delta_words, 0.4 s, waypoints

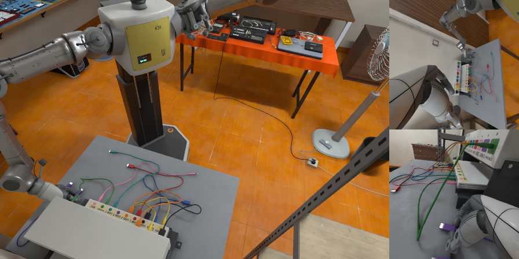R -475 920 394, 25 90 36, 79 3 -62, 4, tips 17 37 122, 19 66 123, 7 47 80, -11 43 71. L 34 355 725, 31 86 -40, 86 -8 50, 15, tips 16 -28 123, 17 -73 124, 7 -47 80, -11 -44 71. Base. Camera 923, 3 76 65, 100 -4 0

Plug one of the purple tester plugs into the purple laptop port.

R left 5 up 14 away 2 ccw 1 close 3t502518492i503484491m500500495r500500497 L right 0 open 1t500500500i500500500m500500500r500500500 B500500500
